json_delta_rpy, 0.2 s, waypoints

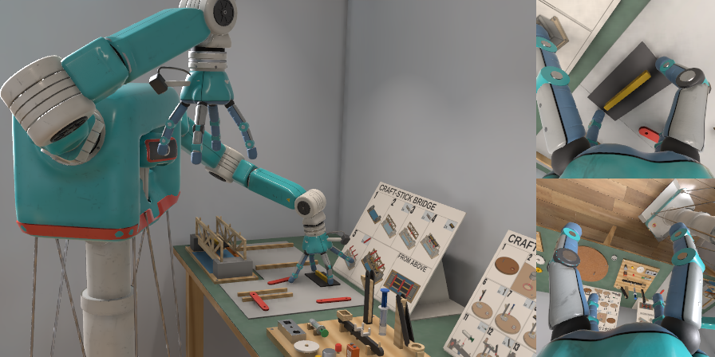R 309 -371 480, 0 0 -100, 0 100 0, 126, tips 0 -73 123, 72 0 123, 0 72 123, -72 0 123. L 466 440 18, 18 11 -98, 46 -89 -1, 98, tips 0 55 123, 96 0 108, 0 -56 123, -94 0 110. Base. Camera 541 -1416 633, -12 98 -18, 99 13 2

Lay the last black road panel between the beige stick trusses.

{"right": {"position": {"x": -0.1, "y": 0.0, "z": 0.0}}, "left": {"position": {"x": -0.1, "y": 0.1, "z": 0.2}, "grip": 0.74, "thumb": {"thumb_x": 0.0, "thumb_y": -4.0, "thumb_z": 0.0}, "index": {"index_x": 0.0, "index_y": 0.0, "index_z": 0.2}, "middle": {"middle_x": 0.0, "middle_y": 4.0, "middle_z": 0.0}, "ring": {"ring_x": -2.3, "ring_y": 0.0, "ring_z": -2.2}}}
